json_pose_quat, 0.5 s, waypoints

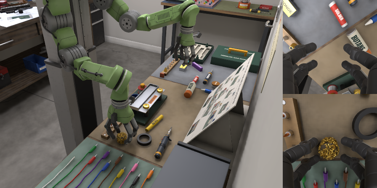R 390 -299 891, 0 0 -100, 100 3 0, 40, tips 18 -28 146, 18 28 146, -18 28 146, -18 -28 146. L 424 233 995, 0 0 -100, 82 -58 0, 47, tips 18 31 147, 18 -32 147, -18 -32 147, -18 32 146. Base. Camera 792 -871 1551, -40 73 -56, 87 49 1
{"right": {"position": [0.390, -0.299, 0.891], "rotation": [0.001, 0.696, 0.718, 0.002], "gripper": 0.040, "thumb": [0.018, -0.028, 0.146], "index": [0.018, 0.028, 0.146], "middle": [-0.018, 0.028, 0.146], "ring": [-0.018, -0.028, 0.146]}, "left": {"position": [0.424, 0.233, 0.995], "rotation": [0.002, 0.889, 0.459, 0.002], "gripper": 0.047, "thumb": [0.018, 0.031, 0.147], "index": [0.018, -0.032, 0.147], "middle": [-0.018, -0.032, 0.147], "ring": [-0.018, 0.032, 0.146]}, "base": [0.000, 0.000, 0.000]}

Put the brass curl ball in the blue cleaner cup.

{"right": {"position": [0.390, -0.299, 0.892], "gripper": 0.025, "thumb": [0.018, -0.019, 0.146], "index": [0.018, 0.020, 0.146], "middle": [-0.018, 0.022, 0.146], "ring": [-0.018, -0.021, 0.146]}, "left": {"gripper": 0.048, "thumb": [0.018, 0.032, 0.147], "middle": [-0.018, -0.032, 0.146]}}
